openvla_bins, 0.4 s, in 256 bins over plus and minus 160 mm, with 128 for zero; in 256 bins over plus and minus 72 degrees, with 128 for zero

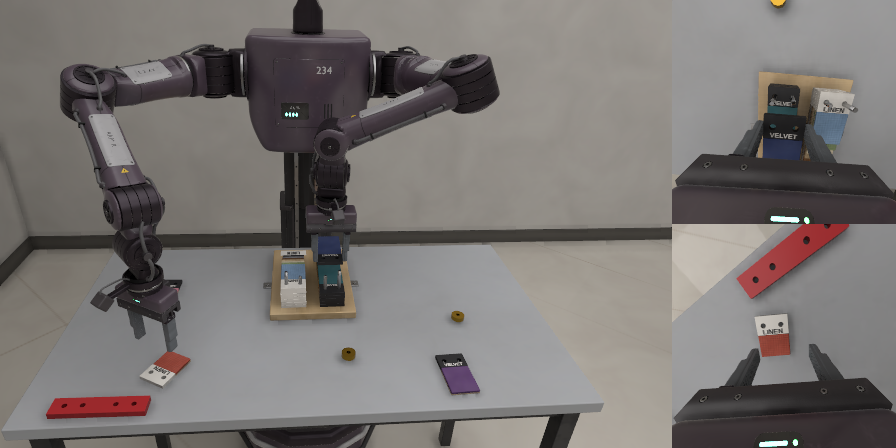R -353 223 930, -3 88 47, -91 -22 35, 70. L -14 73 1109, -3 88 47, -100 1 -8, 57. Base. Camera 1553, 3 -88 -47

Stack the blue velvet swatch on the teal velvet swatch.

128 127 128 128 128 128 162 128 127 129 128 128 128 109 159 126 128
